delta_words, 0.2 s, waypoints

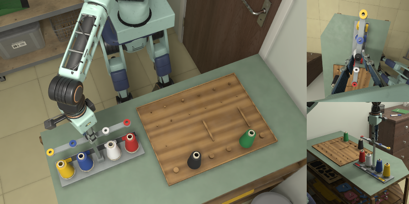R -232 948 404, 0 100 0, -71 0 71, 31. Base. Camera 1221, -2 87 48, 100 2 0

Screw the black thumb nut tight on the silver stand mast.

R right 0 cw 1 close 14 B500500500
